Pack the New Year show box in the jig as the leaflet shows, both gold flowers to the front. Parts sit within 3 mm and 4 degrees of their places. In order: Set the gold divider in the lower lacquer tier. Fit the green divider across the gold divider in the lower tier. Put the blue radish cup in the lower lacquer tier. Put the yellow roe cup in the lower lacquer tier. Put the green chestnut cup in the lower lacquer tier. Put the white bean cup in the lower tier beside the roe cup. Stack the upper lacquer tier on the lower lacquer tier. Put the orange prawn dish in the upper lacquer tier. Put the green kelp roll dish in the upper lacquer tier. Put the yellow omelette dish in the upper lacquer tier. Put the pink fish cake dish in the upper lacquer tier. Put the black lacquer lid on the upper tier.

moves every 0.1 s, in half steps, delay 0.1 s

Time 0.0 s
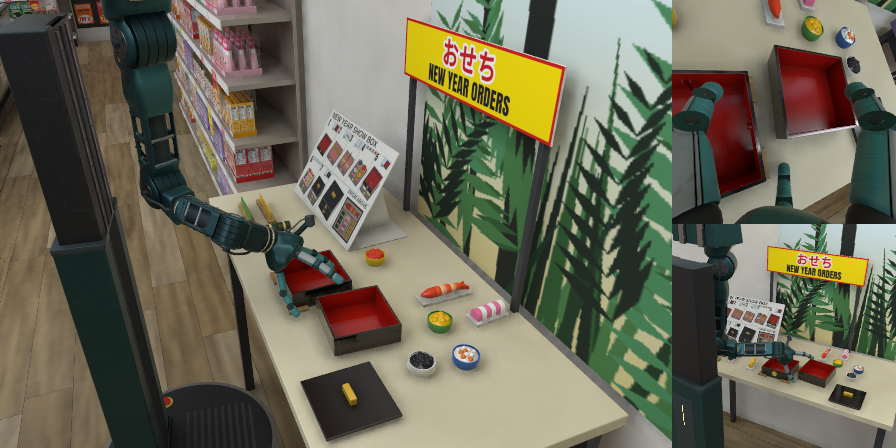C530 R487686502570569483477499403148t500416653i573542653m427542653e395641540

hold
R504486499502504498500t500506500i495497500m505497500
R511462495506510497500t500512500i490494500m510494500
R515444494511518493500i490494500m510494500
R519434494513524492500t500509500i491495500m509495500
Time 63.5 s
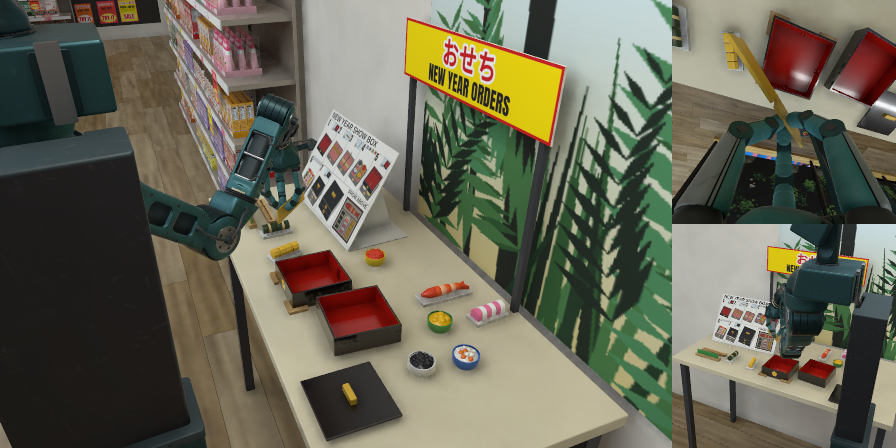C530 R466646525502600498517498401001t500494652i511506653m494504652e438632470

hold
hold
R508520497498490500500 B500500500
R519542492498480500500
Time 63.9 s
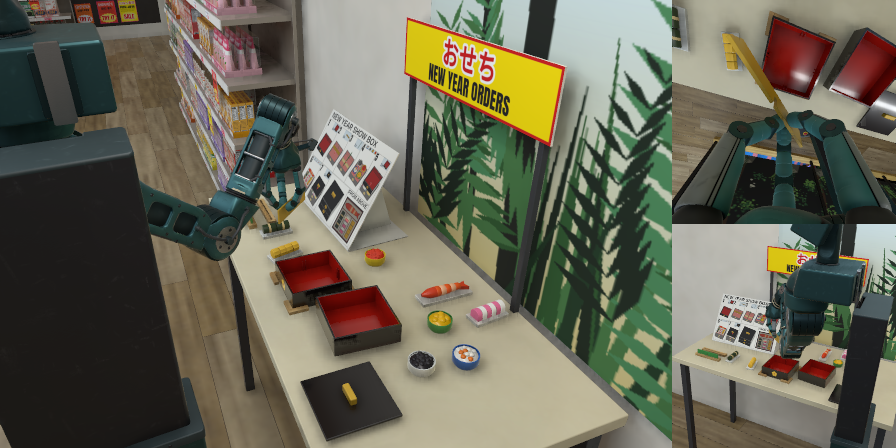C530 R467646525502600498517498402001t500494652i511506653m494504652e438632470

R525554491498472500500
R529554492498466500500
R527554494496462499500
R525552493496462499500
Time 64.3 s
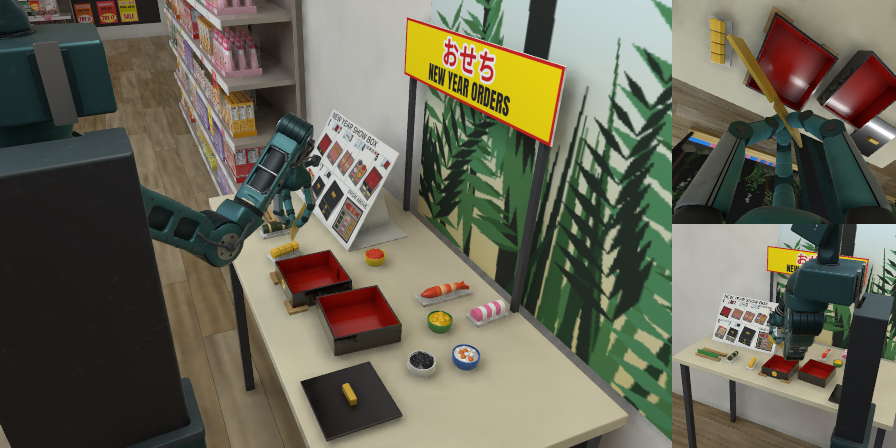C530 R473659523503600496542495410001t500494652i511506653m494504652e440634467

R523550493496462499500
R523550491496462499500
R525552491496462499500
R527554492496464499500
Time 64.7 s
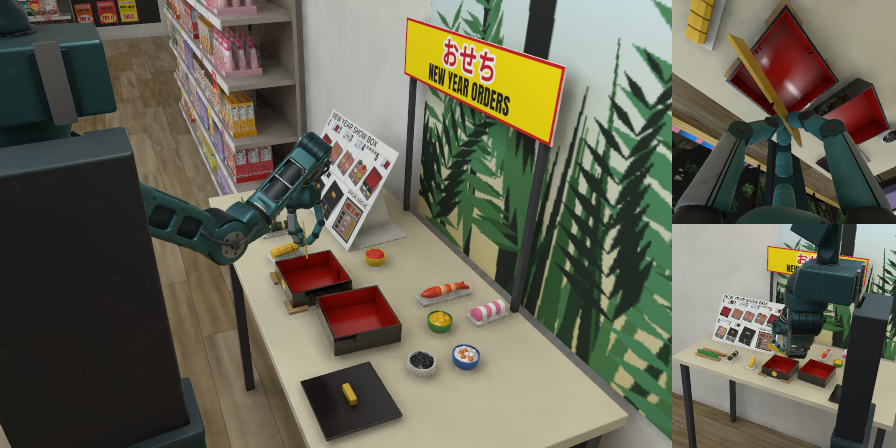C530 R478669522505600494563492423001t500494652i511506653m494504652e442632466

R527554492496468499500t500513493i484491490m514492491
R525552493496474499500t500514492i482490489m516491489
R515530496498484500500t500516491i480488487m518490487
R504510499t500517490i479488486m519489486
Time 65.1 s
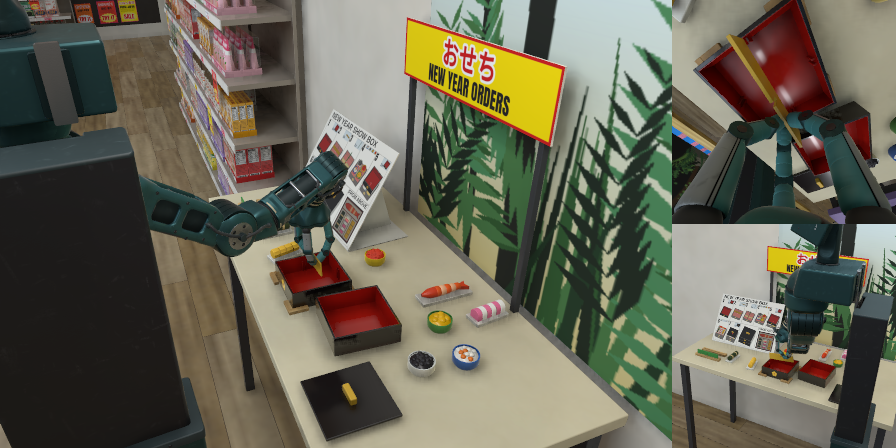C530 R483680520506599492579490439000t500494652i511506653m494504652e446628468

Rt500514492i482490489m516491489
R498498500t500512494i485491491m513493492
hold
R498504500502502502500
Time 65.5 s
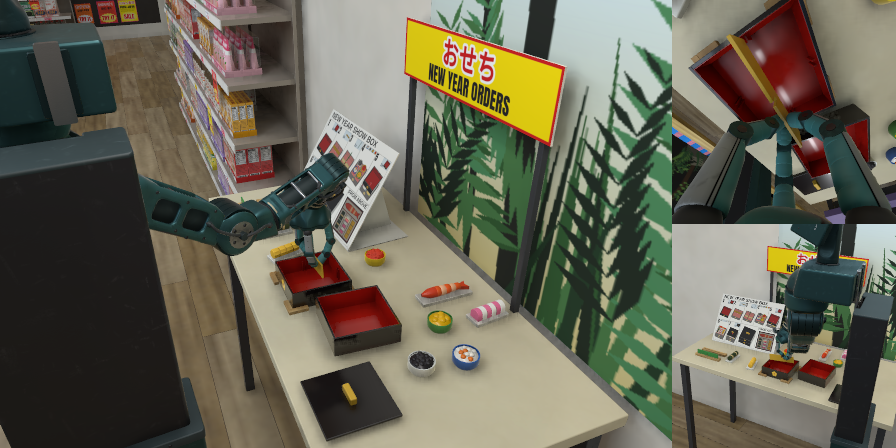C530 R483681520506599492579490440001t500494653i511506653m494504652e447628468

R496508501506502503500t500512493
R496510499
R498510500
R500510500
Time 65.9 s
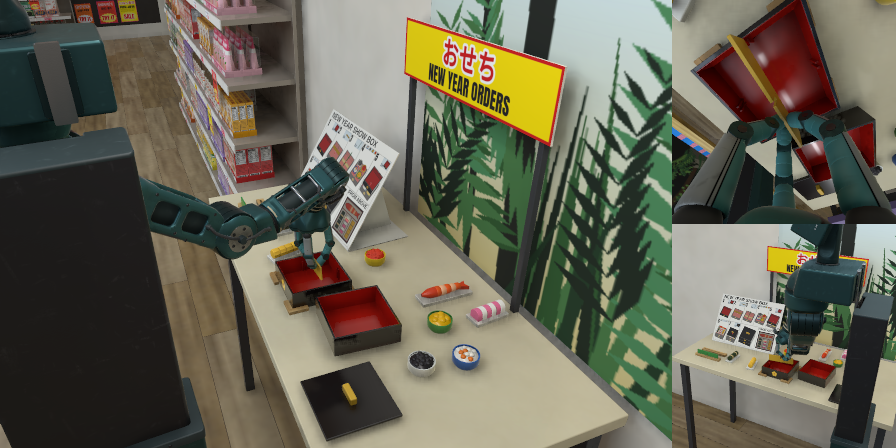C530 R483682520505600495579493439001t500494653i511506653m494504652e446629467

R500510500
R500508502
R497506506
R497502506502500500500
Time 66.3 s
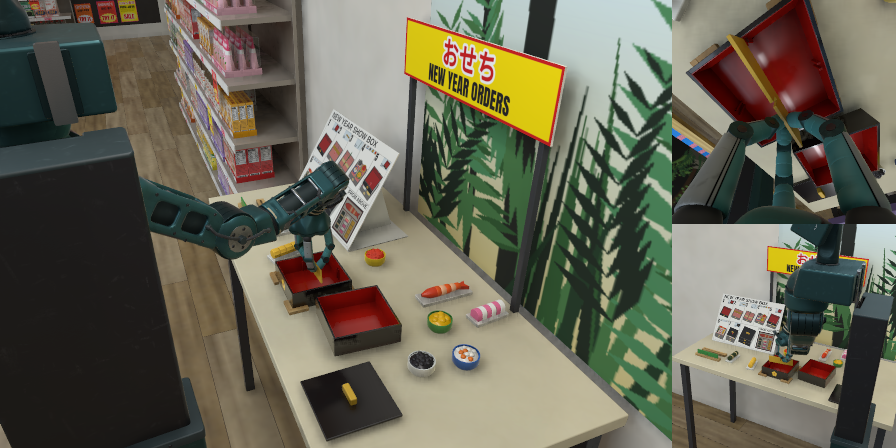C530 R483685520505600494579493439001t500494653i511506653m494504652e446629467

R498504502504500503500
R500506498508500503500t500513492i483490489m515491490
R500510498510500503500t500515491i481489487m517490488
R500510498510500503500t500513492i483490489m515491490
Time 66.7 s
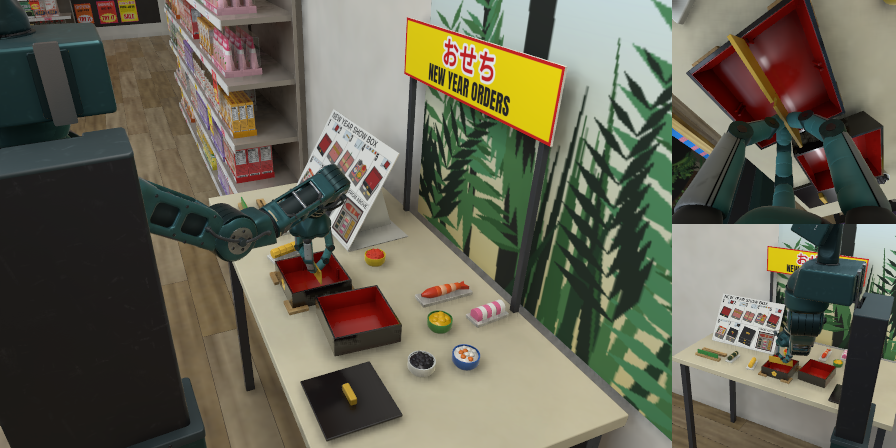C530 R482686520503600498579496438000t500494652i511506653m494504652e446630466

R500510498508500503500
R500512498t500515491i481489488m517490488
R500512498t500516490i479488486m519489486
R500512500t500515492i481489488m517490488
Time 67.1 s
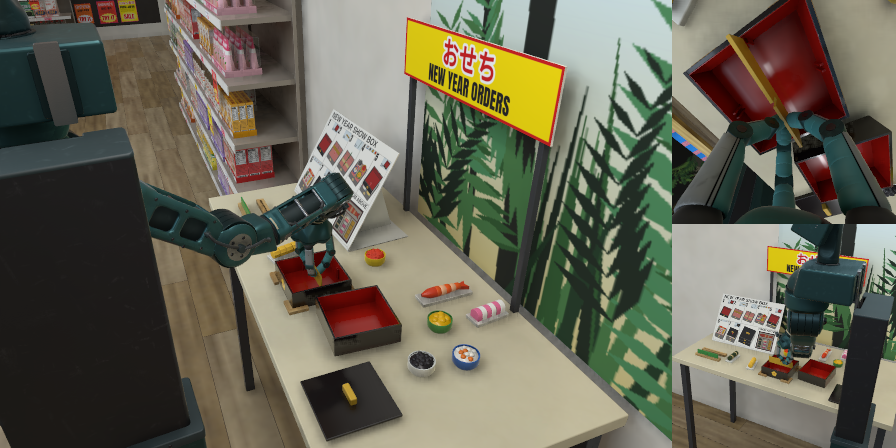C530 R483688520501600503579500438000t500494652i510506652m494504652e446631464

R500512500t500512494i485491491m513493492
R500510498
R500510498
R500510500
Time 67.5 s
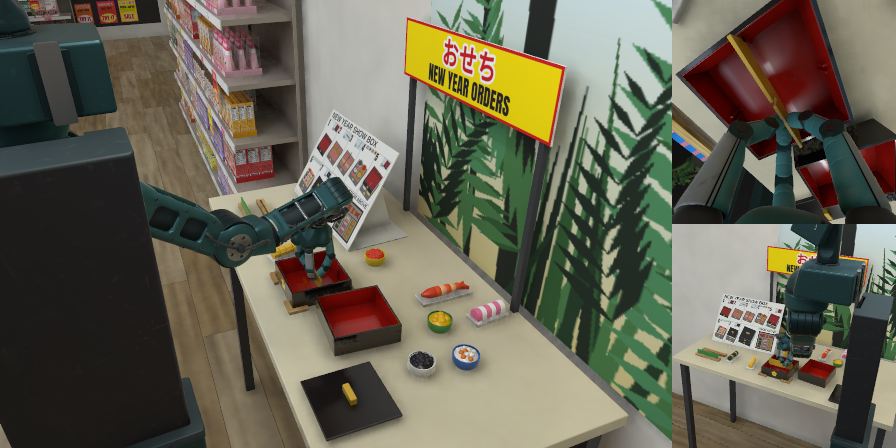C530 R483690520502600502579500438001t500494653i511506653m494504652e446632463

R500510500
R500510500
R500512500
R500510500
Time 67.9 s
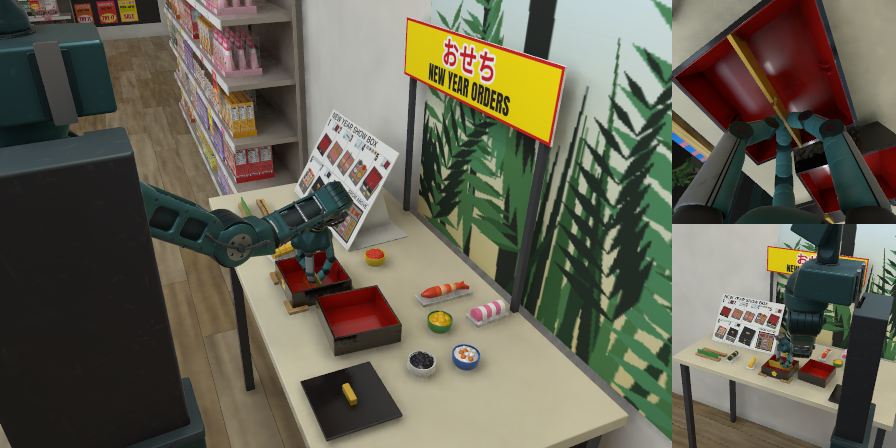C530 R483693520502600502579500438001t500494653i511506653m494504652e446631463

R500510500
R500510500
R500510500
R500508500
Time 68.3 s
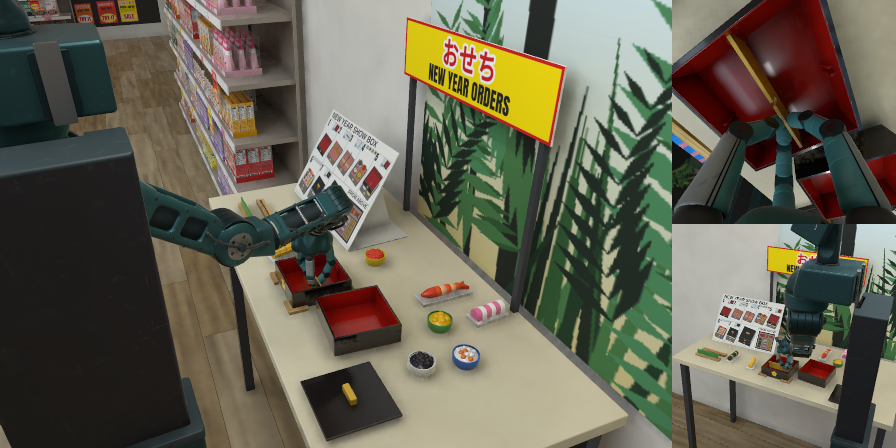C530 R483695520502600502579500438001t500494653i511506653m494504652e447631464

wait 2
Rt500510495i487493493m511494493
Rt500504498i494497497m505497497
Rt500499500i501500500m499500500
Rt500499500
Rt500498500i501501500m498501500
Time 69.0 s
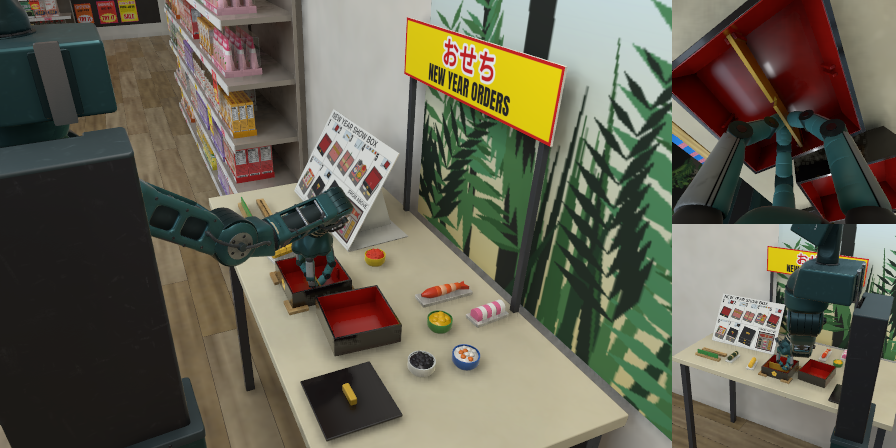C530 R483696520502600502579500438004t500492653i513507653m492505652e447631464

Rt500498499i501501499
Rt500495499i503502499m496502499
Rt500488499i508505499m492505500
Rt500490500i506504500
Ri503502500
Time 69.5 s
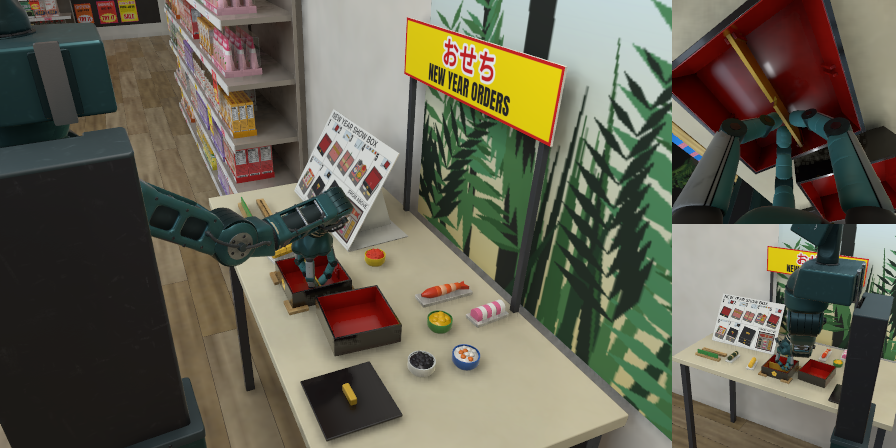C530 R483696520502600502579500438017t500484652i517510652m488507651e447631464

R500498500t500499500i499499500m496502501
R500484500
R500464500i498499500m498501501
R498452500
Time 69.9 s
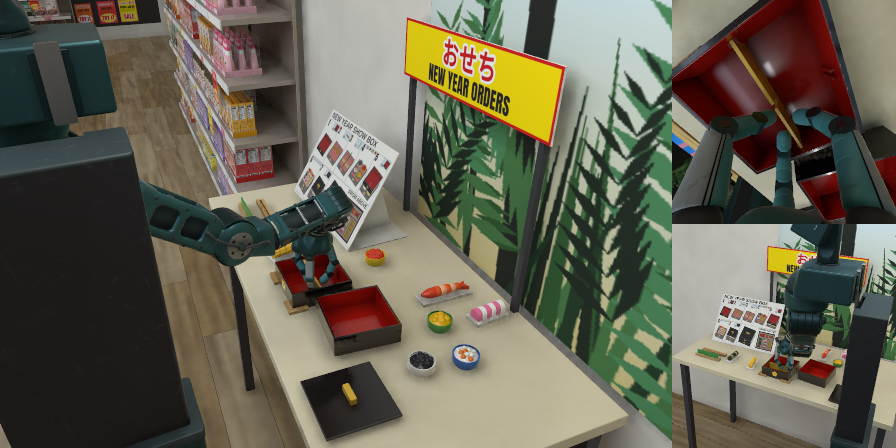C530 R483693520502600502579500438023t500481652i518510652m483510652e447631464

R498452500m500500501
R478464501511498495500m501500500
R451476504524494489500
R429484501535492482500
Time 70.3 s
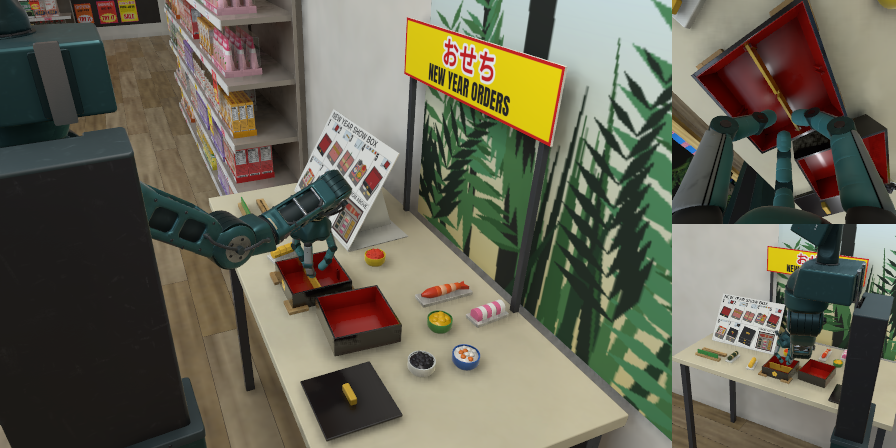C530 R480685520504600508579502439022t500481652i517510652m483510653e441638459

R421484502543492477500
R419484501548492476500
R423484502550492474500
R425486502548492474500
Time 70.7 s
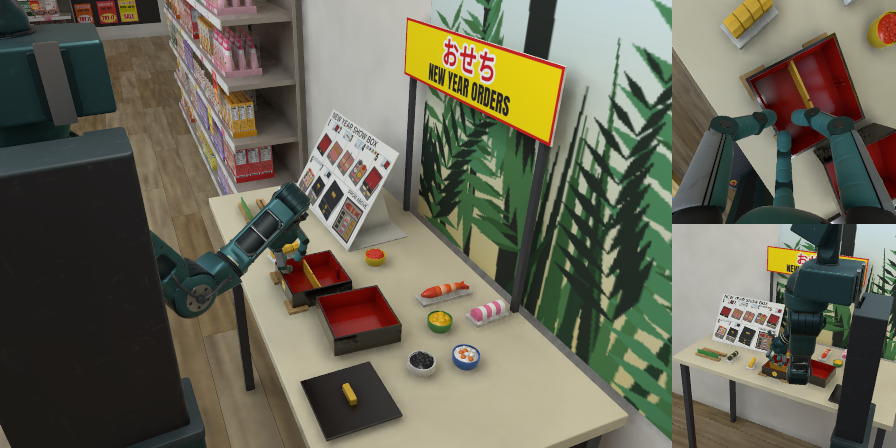C530 R466681521517592535583506445022t500481652i517510652m483510653e426651448

R427486502546492474500
R431486503539494477500
R437488504531496482500
R459492503517498490500
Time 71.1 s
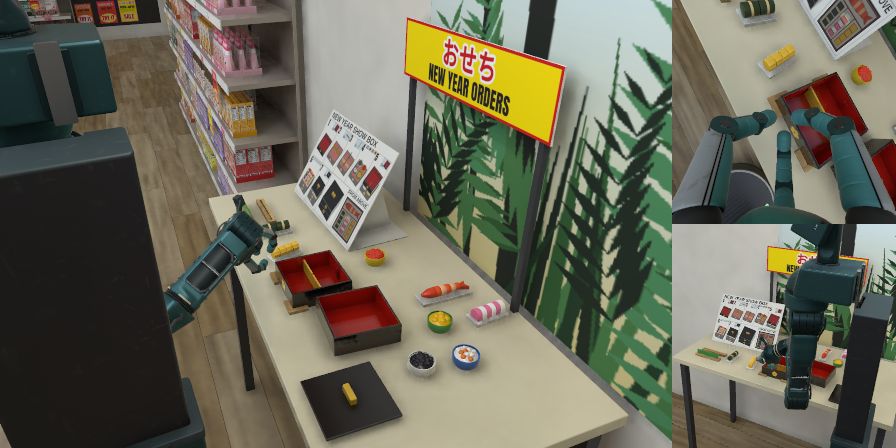C530 R449677523531569566587507452022t500481652i517510652m483510653e404660427

hold
R500500500
R502502500500500500500
hold
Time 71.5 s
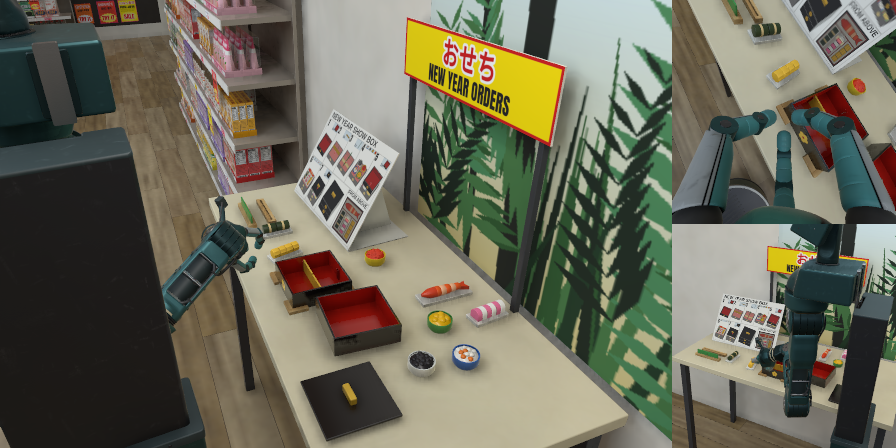C530 R445676523532564569588507453022t500481652i517510652m483510653e403660426

hold
B505500496
B515500486
B528499474
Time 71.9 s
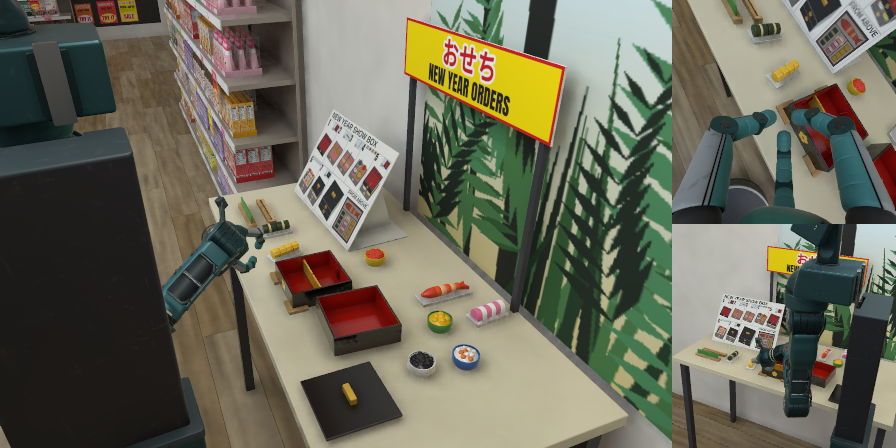C530 R445676523532564569588507452022t500481652i517510652m483510653e402660426

B540499462
B550498454
R499502506 B557497447
B562497444
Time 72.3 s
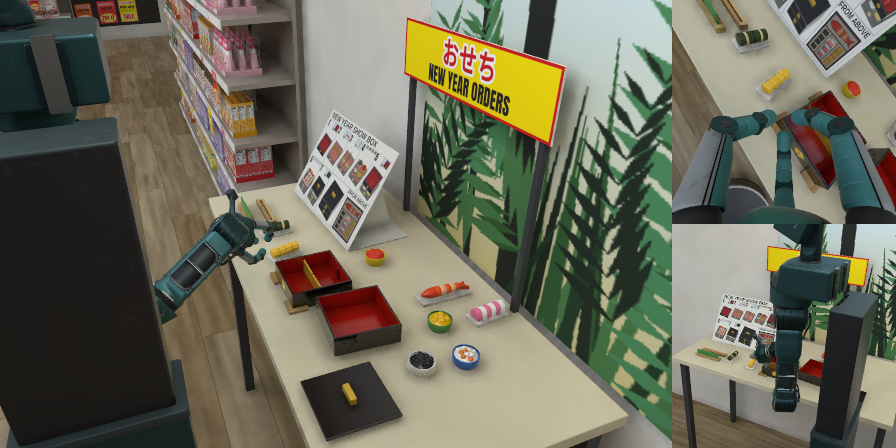C530 R451676533539564566582507444022t500481652i517510652m483510653e399660441

B564497443
B564496443
B560496445
B555497452
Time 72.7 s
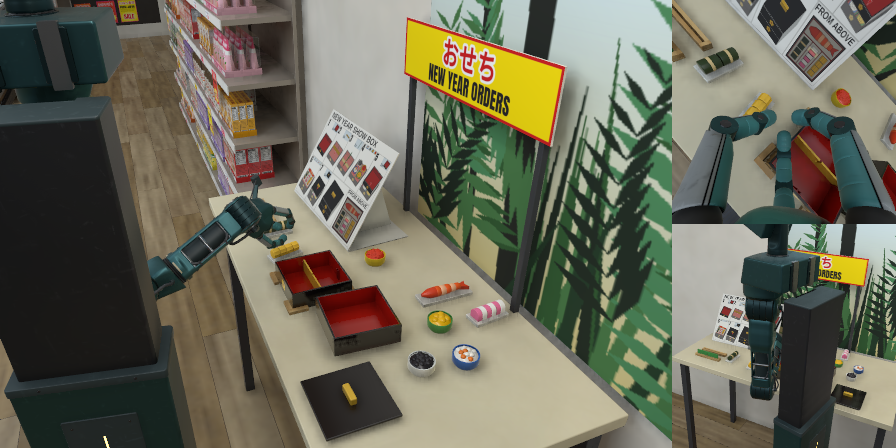C530 R464676550550564558571507430022t500481652i517510652m483510653e396660468

B546498460
B537498468
B525499478
B512499491
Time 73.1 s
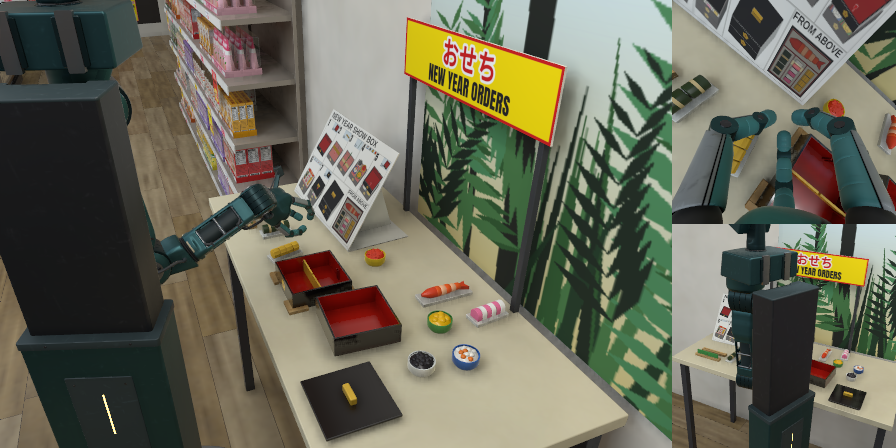C530 R475676561557565551562507422022t500481652i517510652m483510653e397660488

R499498496
hold
hold
hold
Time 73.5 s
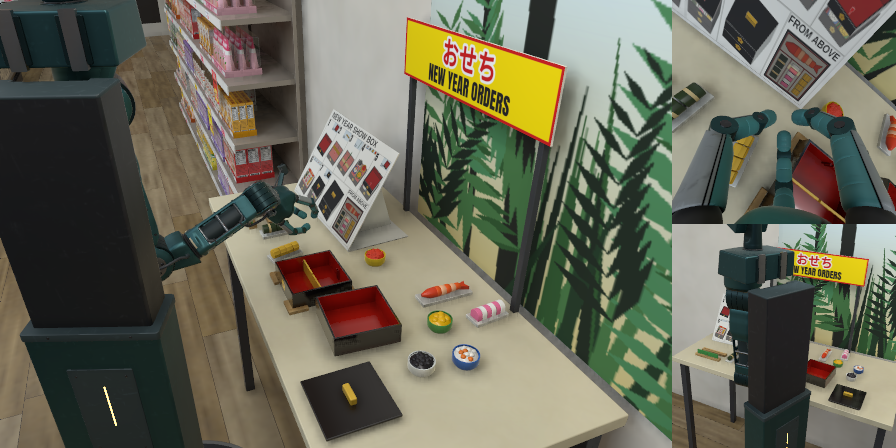C530 R477676562558564550561507421022t500481652i517510652m483510653e397660491

hold
hold
hold
hold
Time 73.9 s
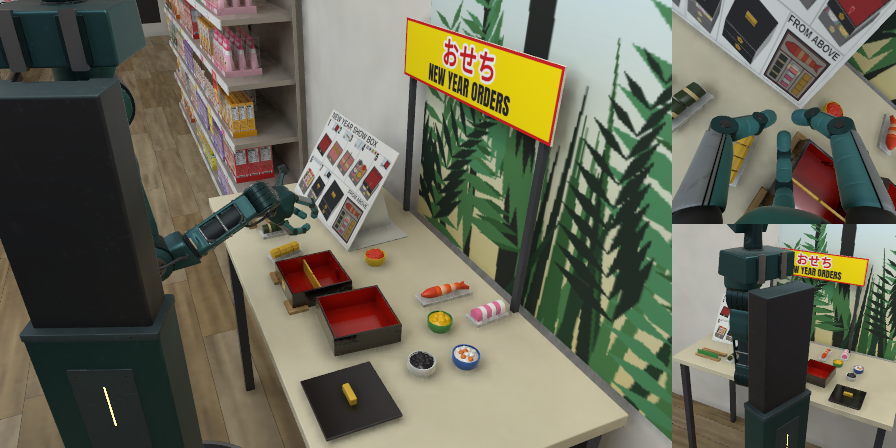C530 R477676562558564550560507421022t500481652i517510652m483510653e397660491

R482500516503498496500 B500500500
R465500538503496494500
R446502555505494491500
R434500568510492489500
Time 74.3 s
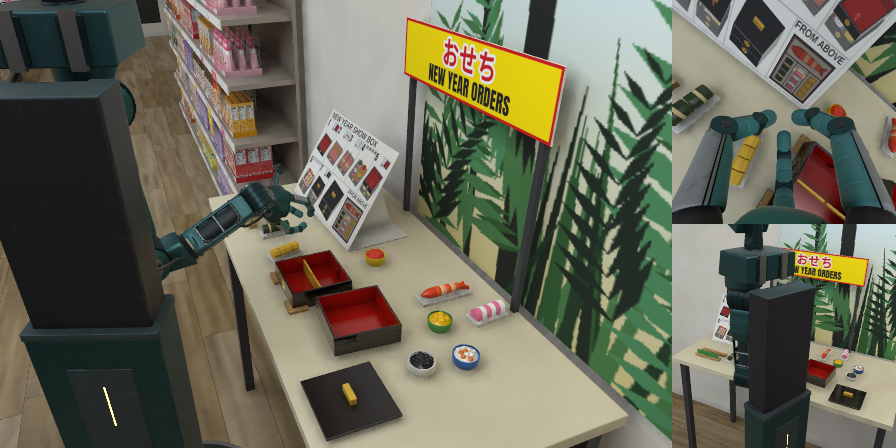C530 R473676566559563551562507422022t500481652i517510652m483510653e395660490

R426500575506488497500
R423500579499484506500
R427502581485482518500
R429506581474482531500
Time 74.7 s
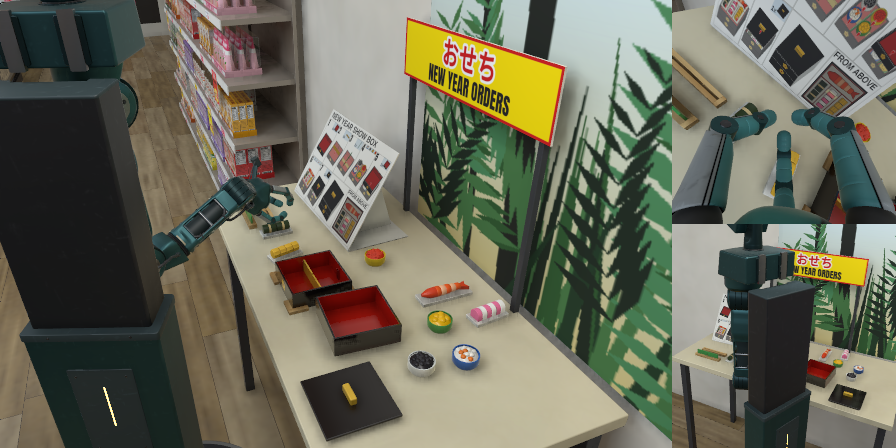C530 R457676582556560558568508427022t500481652i517510652m483510653e393660489

R438512574465484538500
R447522564459486537500
R454526556455490536500
R459526551453492534500
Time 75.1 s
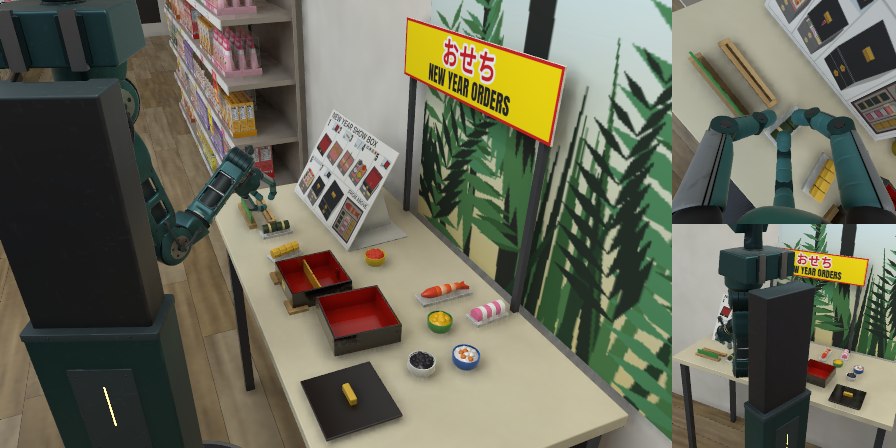C530 R443680597532583545574508433022t500481652i517510652m483510653e404657507

R459524549453492532500
R461526549456492530500
R462526545462494525500
R467522538471496518500
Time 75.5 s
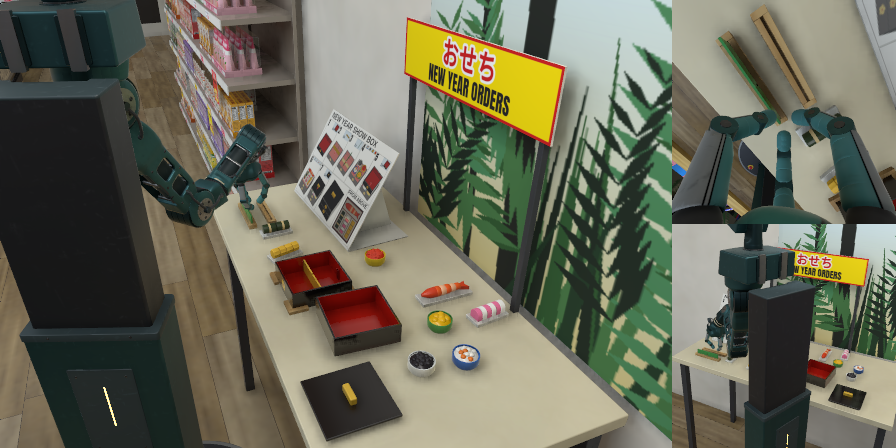C530 R433686607509599514577502436022t500481652i517510652m483510653e413646531

R479512521485498510500
hold
R500502498500500500500
hold
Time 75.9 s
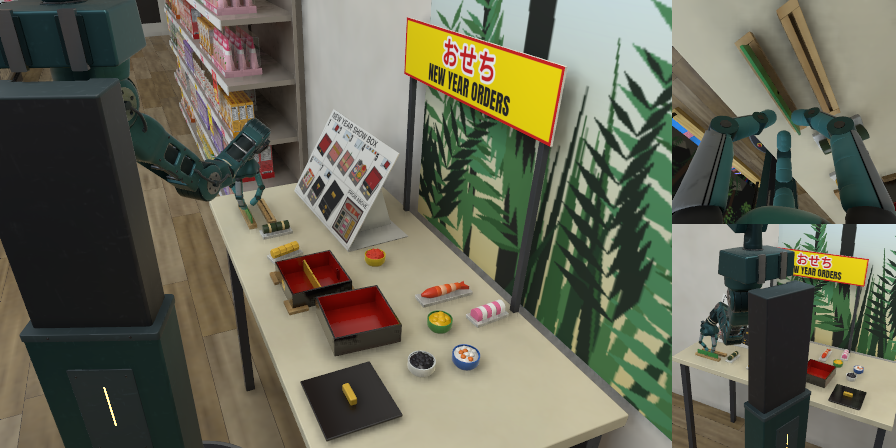C530 R428689612500600500578500437022t500481652i517510652m483510653e415638541

hold
R501518496
R501534492
R501536492
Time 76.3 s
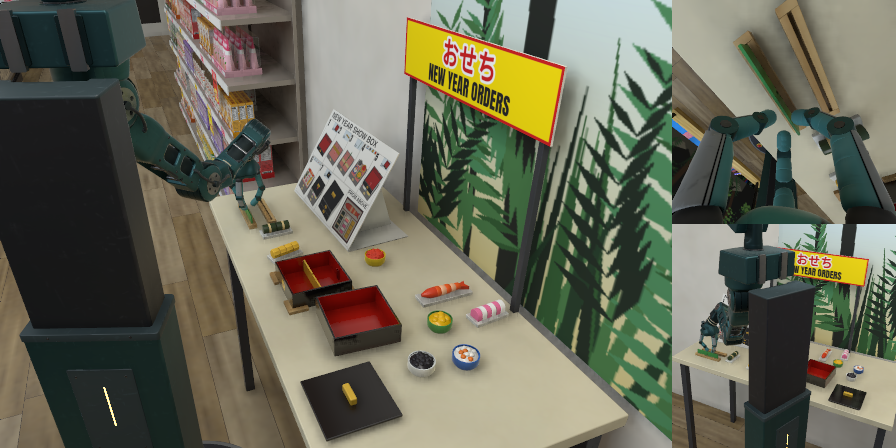C530 R428690612500600500578500437022t500481652i517510652m483510653e415638540

R503528496
R502516500
R500506500
hold
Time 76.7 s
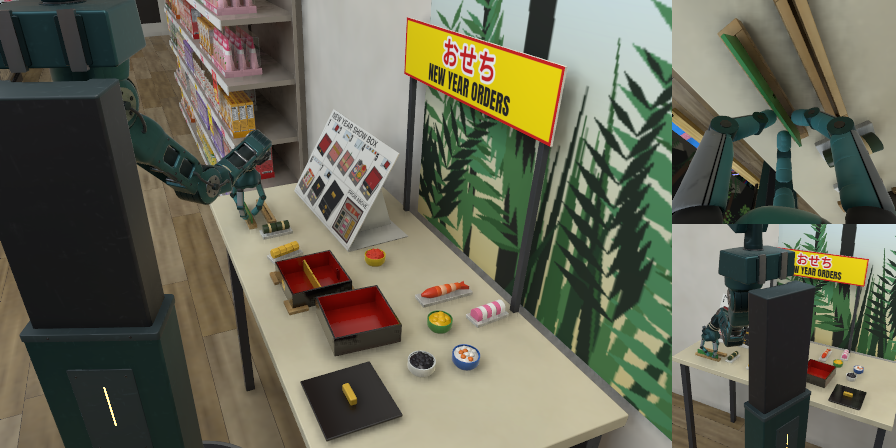C530 R429697611500600500578500437022t500481652i517510652m483510653e415639539

hold
Rt500504500i496498500m505497499
hold
Rt500504500i496498500m505497500
Rt500504500i496498500m504498500
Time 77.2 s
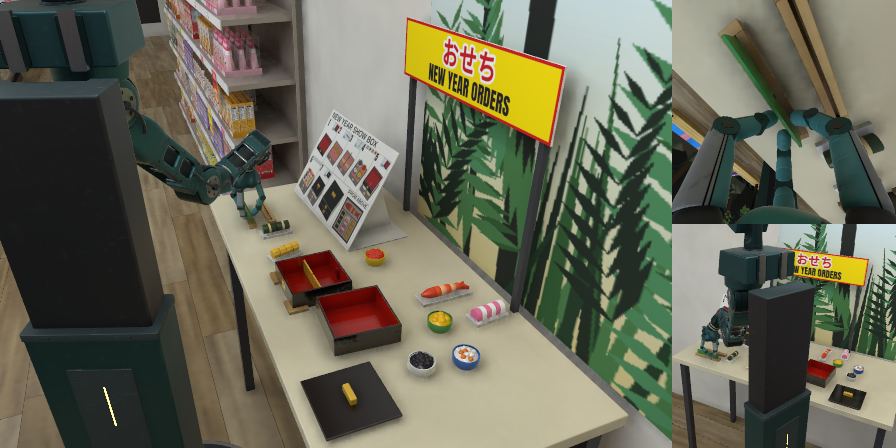C530 R429697611500600500578500437016t500483652i515508652m486508652e415639539

Rt500504500i496498500m504498500
Rt500504500i496498500m504498500
Rt500504500i495497500m504498500
Rt500504501i500500499m499500500
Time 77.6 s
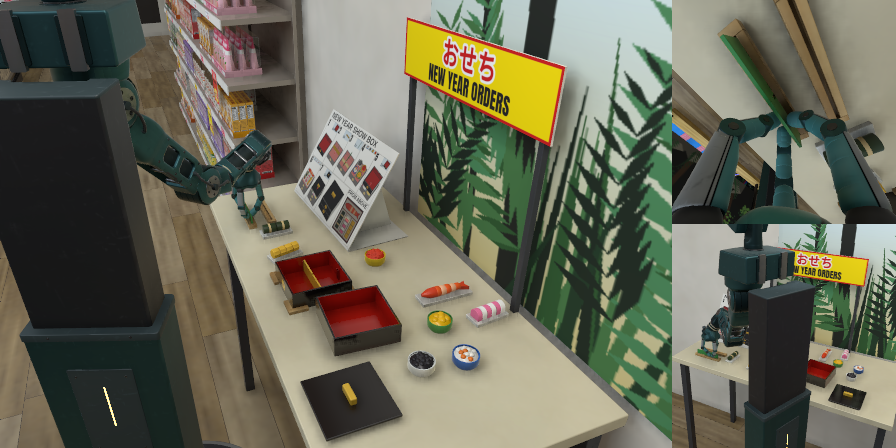C530 R429697611500600500578500437007t500488652i511506653m490506653e415639539

Rt500505500i500500499
Rt500506500
Rt500504498i494496498m505497498
Rt500508495i486492493m513492493
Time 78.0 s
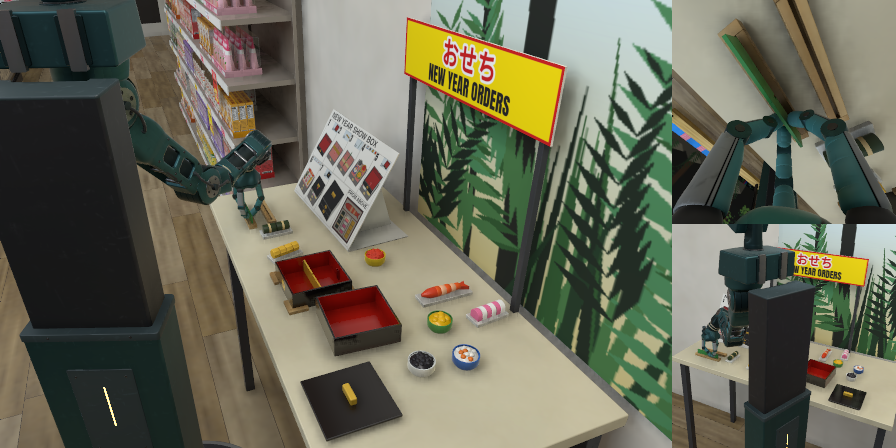C530 R429697611500600500578500437006t500492653i512507653m490506653e415639539

Rt500513491i479488487m520489488
Rt500515490i478487485m519489487
R500492500
R500476500
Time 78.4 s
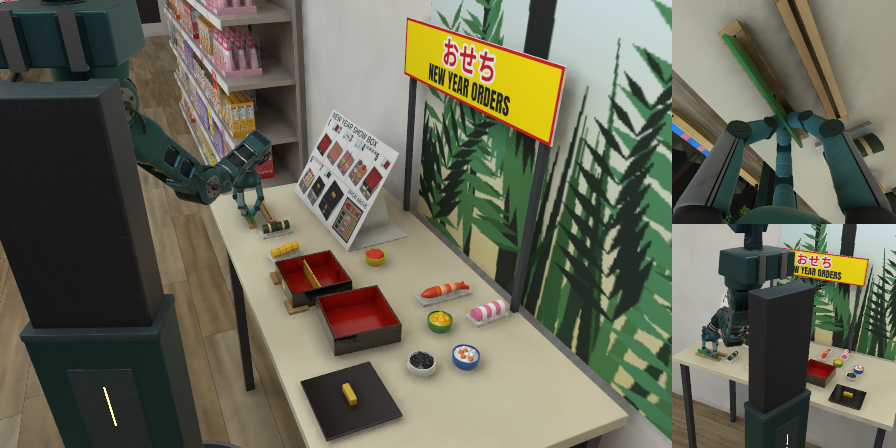C530 R429697611500600500578500437000t500493652i510506653m494503651e415639539

R500464500
R500462500
R506466485500504500500
R519472460500514502500
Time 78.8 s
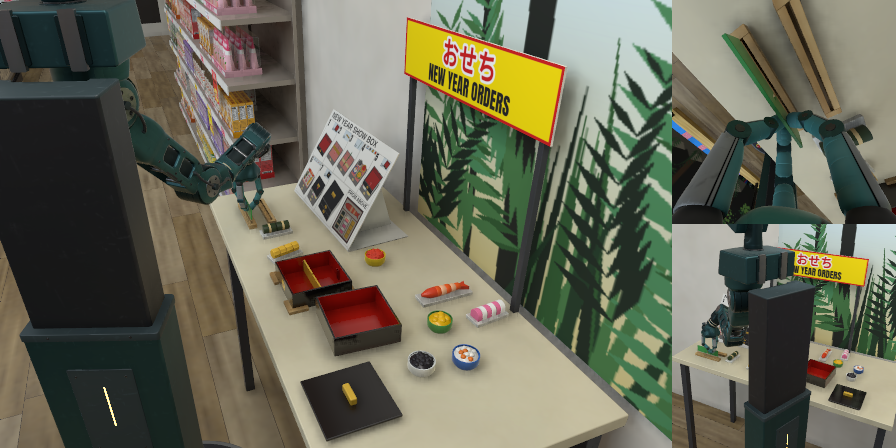C530 R429690611500600500578500437000t500493651i510506652m494503651e415639540

R533472434500526502500
R543468417498536502500
R549466406498544502500
R549464402497552504500
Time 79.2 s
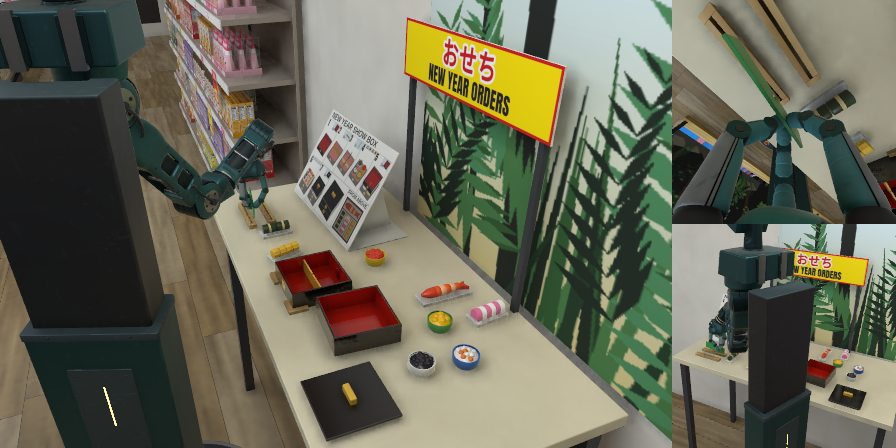C530 R435684598499600500566501424000t500493651i510506652m494503651e416646530

R549468402496556503500
R549474404496558503500
R549482406496558501500
R549490406494560501500
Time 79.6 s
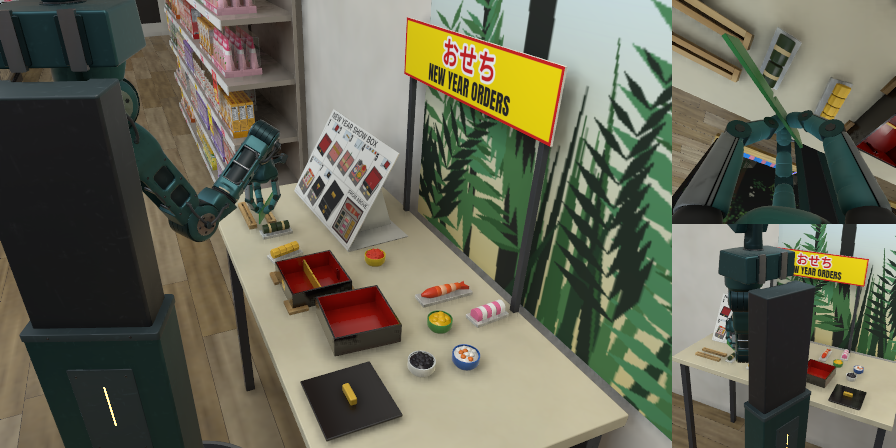C530 R446677577496600500530501405000t500493651i510506652m494503651e416652517

R549496404494560501500
R551498404494558501500
R551502402494558501500
R552506398494558501500
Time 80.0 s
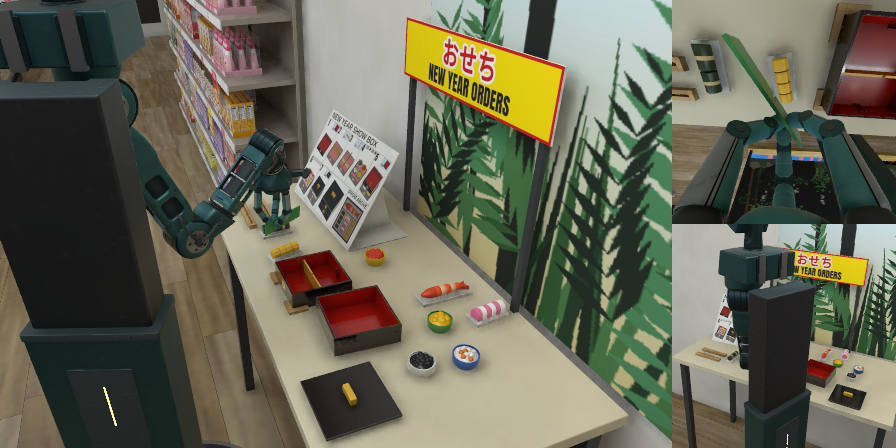C530 R457675556495600498486498401000t500493651i510506652m494503651e415655506

R552512400494552501500
R551520404494546501500
R546524415496538499500
R535526432496526499500
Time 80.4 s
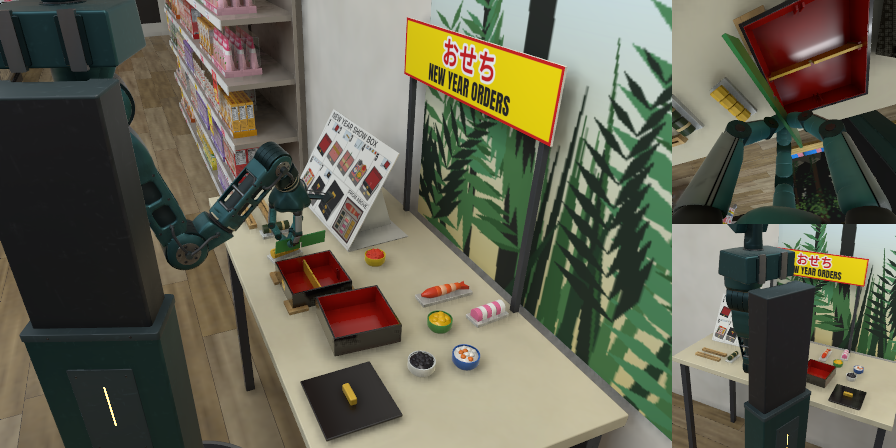C530 R468678535492600498449494414000t500493651i510506652m494503651e414657498

R522520455496516499500
R511508479
R503502496
hold
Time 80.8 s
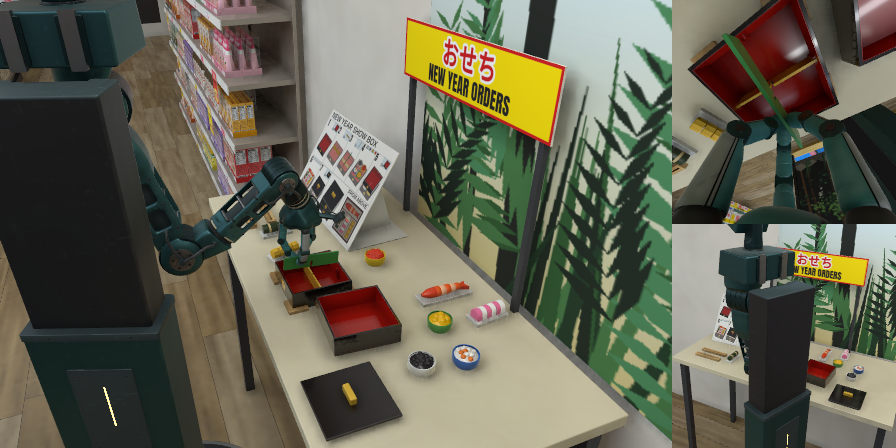C530 R474682524491600497437492422000t500493651i510506652m494503651e414657495

hold
R500502502496498499500
R501506504488498498500
R501508506488498496500
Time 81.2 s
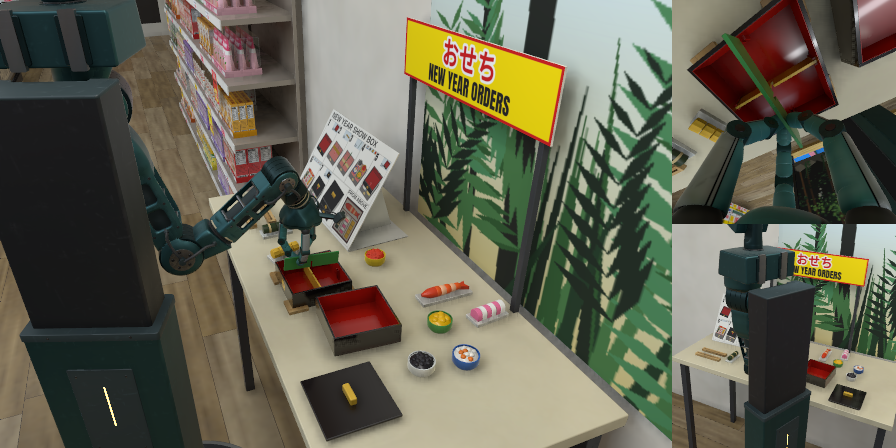C530 R474682524492600496438492422000t500493651i510506652m494503651e414657495

R499510504494498497500
R500512500
R500512498
R502508500500500500500
